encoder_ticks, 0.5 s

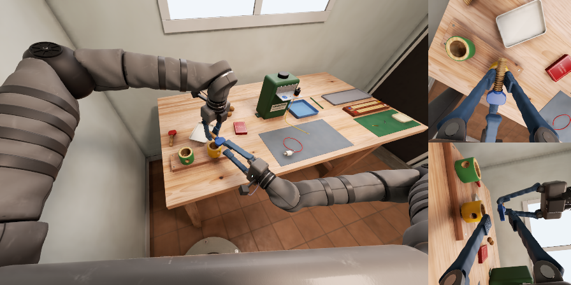R joints 60 59 -110 138 -42 -59 -144, 442 -73 132, 78 63 -2, 2 1 100, 40. L joints 104 11 -104 93 -114 99 -90, 514 -13 139, 11 9 -99, 63 -77 0, 18. Camera 98 -3 573, 65 -3 -76, -4 -100 0
2731,2725,797,3619,1570,1372,409,40,3234,2171,861,3111,754,3169,1021,18

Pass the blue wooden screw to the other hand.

2731,2725,797,3619,1570,1372,409,40,3240,2124,862,3127,751,3187,1063,0
